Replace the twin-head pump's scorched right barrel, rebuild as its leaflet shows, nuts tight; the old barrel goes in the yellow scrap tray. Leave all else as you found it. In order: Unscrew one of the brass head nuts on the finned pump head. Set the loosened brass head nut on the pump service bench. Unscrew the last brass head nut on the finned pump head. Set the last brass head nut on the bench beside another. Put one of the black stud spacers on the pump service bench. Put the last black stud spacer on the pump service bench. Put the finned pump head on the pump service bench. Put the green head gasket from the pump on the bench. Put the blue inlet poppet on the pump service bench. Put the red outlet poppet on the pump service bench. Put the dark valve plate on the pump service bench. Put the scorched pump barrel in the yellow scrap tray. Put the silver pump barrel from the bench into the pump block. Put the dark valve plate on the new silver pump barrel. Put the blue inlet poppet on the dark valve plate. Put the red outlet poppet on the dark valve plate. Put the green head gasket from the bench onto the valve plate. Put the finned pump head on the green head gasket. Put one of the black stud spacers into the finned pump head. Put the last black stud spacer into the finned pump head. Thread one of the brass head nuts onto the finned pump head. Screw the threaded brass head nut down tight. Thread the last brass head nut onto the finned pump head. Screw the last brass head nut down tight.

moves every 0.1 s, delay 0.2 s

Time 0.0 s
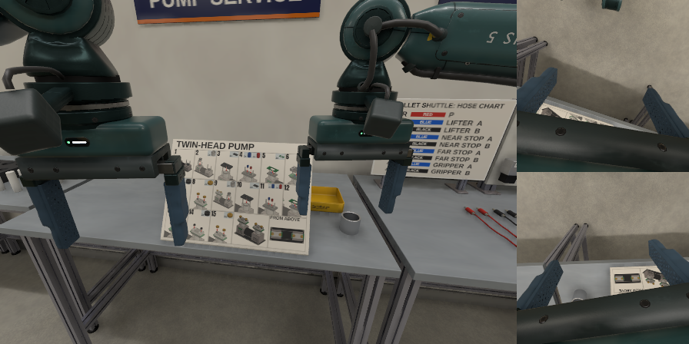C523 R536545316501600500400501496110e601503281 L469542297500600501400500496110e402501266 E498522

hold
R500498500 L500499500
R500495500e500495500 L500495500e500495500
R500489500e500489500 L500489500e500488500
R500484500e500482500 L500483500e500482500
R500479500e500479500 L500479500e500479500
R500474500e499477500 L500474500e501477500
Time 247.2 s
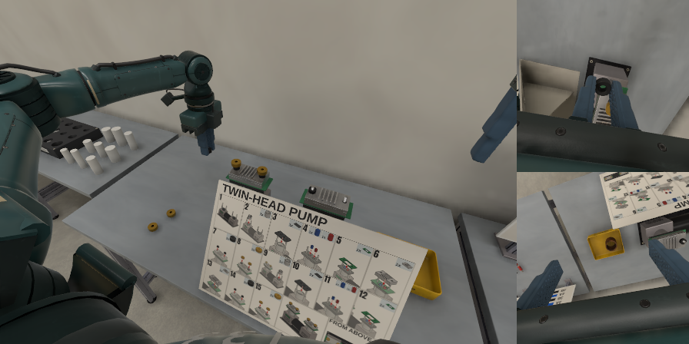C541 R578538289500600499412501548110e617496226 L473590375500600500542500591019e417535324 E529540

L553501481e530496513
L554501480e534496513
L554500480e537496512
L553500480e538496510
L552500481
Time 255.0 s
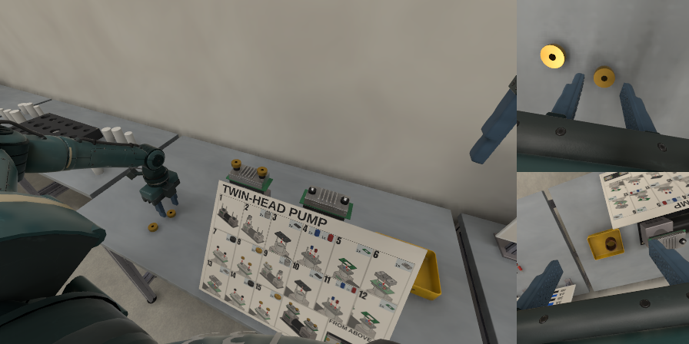C541 R578538289500600499412501548110e617496226 L431646371500600500542500591047e405549315 E529540

L500511500
hold
hold
hold
hold
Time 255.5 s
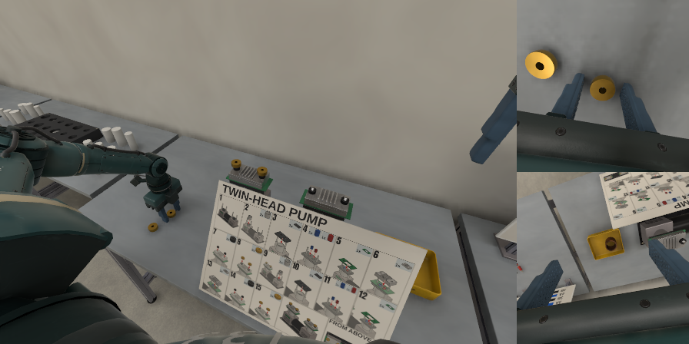C541 R578538289500600499412501548110e617496226 L431653371500600500542500591047e408552317 E529540

L500500500500500500460
L500500500500500500460
L500500500500500500460
hold
hold
L500500500500500500461
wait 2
L500499500
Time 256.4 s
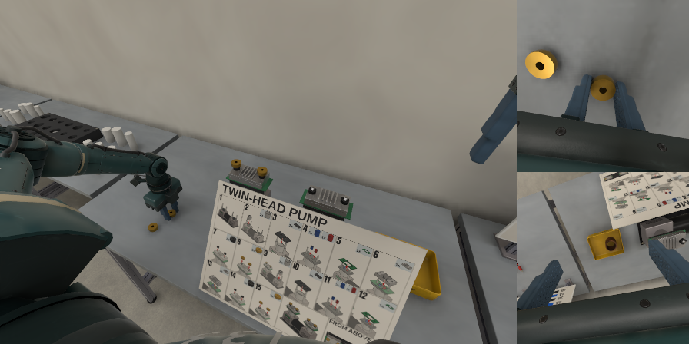C541 R578538289500600499412501548110e617496226 L431653371500600500542500591029e408552317 E529540

L500492500e498494500
L500482500500498500500
L500467500500493500500
L500455500500488500500
L500447501500485500500
L500445501500485500500
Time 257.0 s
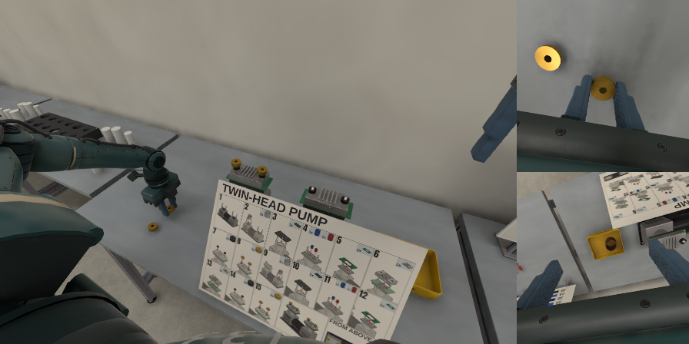C541 R578538289500600499412501548110e617495226 L431645371500600500539500592029e405548315 E529540

L501444501499485500500
L501444500499484500500
L504444500500482500500
L508446499500479501500
L518449498499472501500
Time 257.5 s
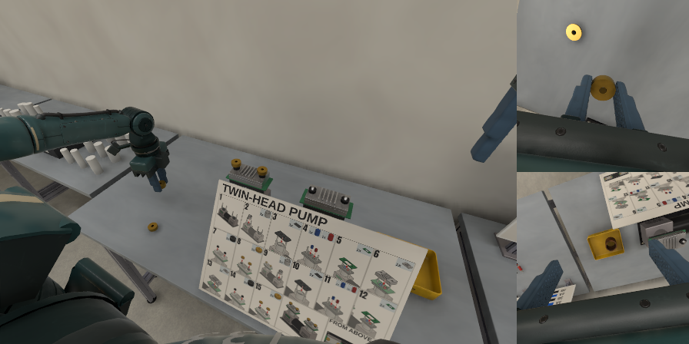C541 R578538289500600499412501548110e617495226 L431616371500600500512500599029e398543307 E529540

L529453496499466500500
L540463494500461500500e511490512
L548474492500458500500e515490516
L552486491500457500500e519489519
L554494491500457500500
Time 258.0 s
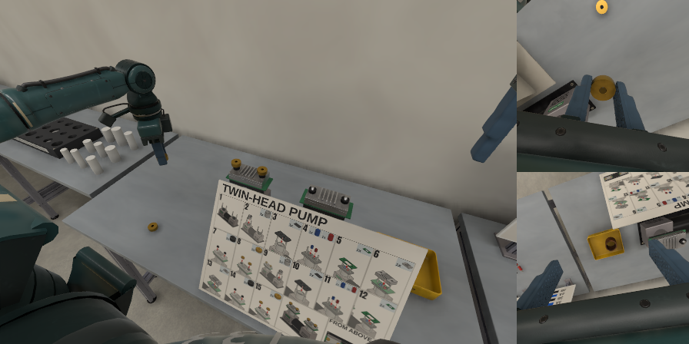C541 R578538289500600499412501548110e617496226 L443591369500600500460500591029e399539309 E529540

L555497491500457500500
L557499490500457499500
L556500490501458499500
L555501490501458500500
L556500490500458500500e538493521
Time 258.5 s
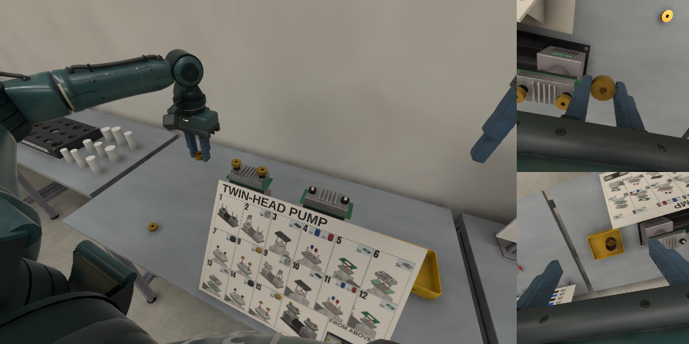C541 R578538289500600499412501548110e617496226 L471587365500600500407500537029e412535320 E529540

L556500491500458499500e540491519
L555500491501458499500e542493517
L555500491501457500500e545494515
L555500490500458500500e546494512
L556500490500458499500e547495509
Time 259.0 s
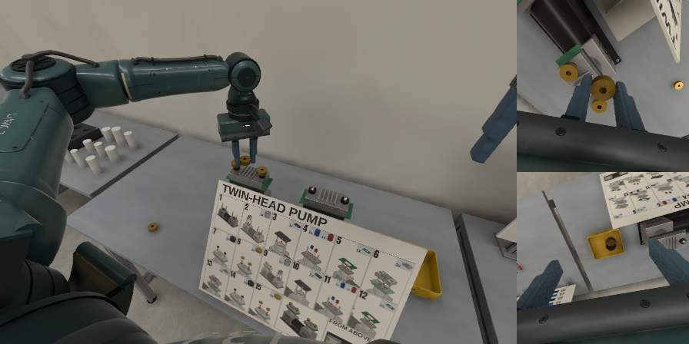C541 R578538289501600499412501548110e617496226 L500587360500600500407500464029e432532330 E529540

L556500491501458499500e549496506
L554500491501458500500e551497503
L549500491501462500500e547498500
L541502493501469500500e538498497
L526506495501480499500e525501498
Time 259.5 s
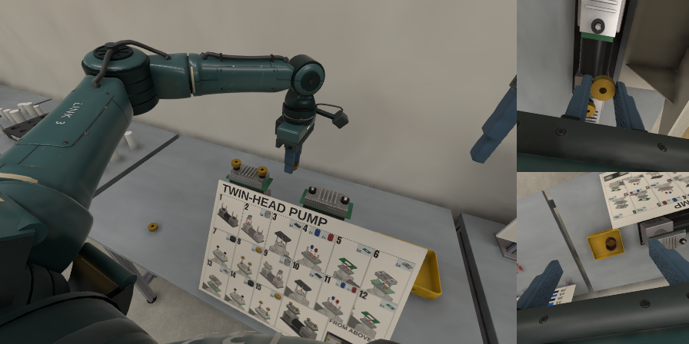C541 R578538289501600499412501548110e617496226 L529587355500600500457500410029e458529335 E529540

L513509498500489499500
L504507500
hold
hold
hold
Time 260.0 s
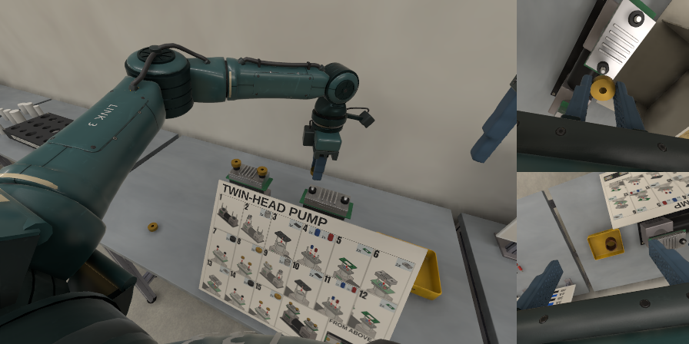C541 R578538289500600499412501548110e617495226 L541590353500600500489500401029e470530334 E529540

L499509500
L499518500
L499523499
L500521500
L500518500
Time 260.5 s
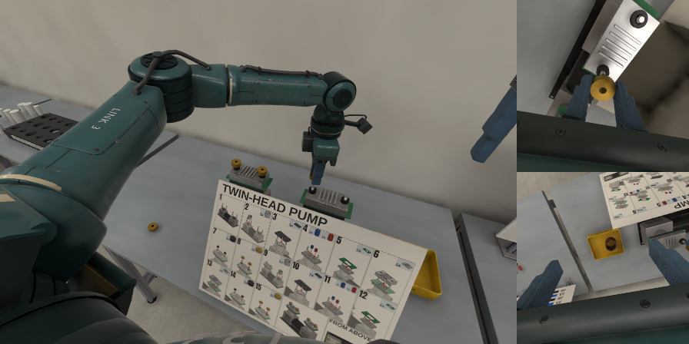C541 R578538289500600499412501548110e617496226 L541595353500600500489500401029e469532334 E529540

L500512500
L500506500
hold
hold
L500502500500522500500
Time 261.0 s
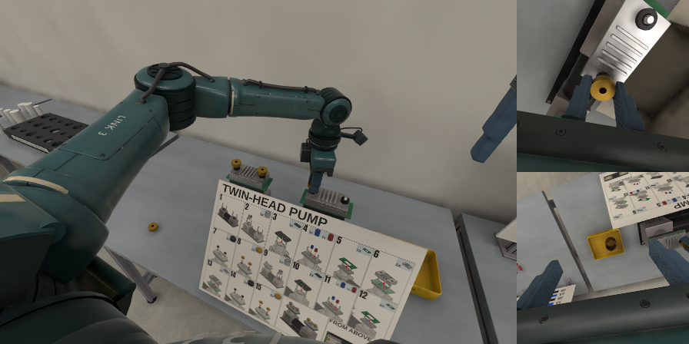C541 R578538289500600499412501548110e617496226 L541601353500600500489500401029e470536335 E529540

L500502500500545500500e499500500
L500502500500557500500
L500502499500558500500
L500502499500557500500
L500502499499557500500e499502500
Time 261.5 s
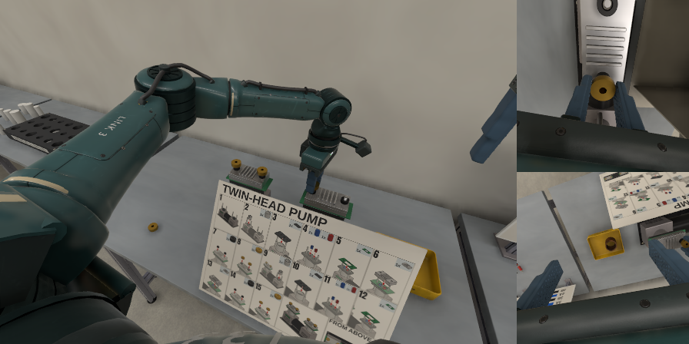C541 R578538289500600499412501548110e617496226 L541601353500600500434500425029e470536335 E529540

L500502499499558500500
L500502499500557500500
L500502499500558500500e499501500
L500502499499558501500
L500502499499558501500
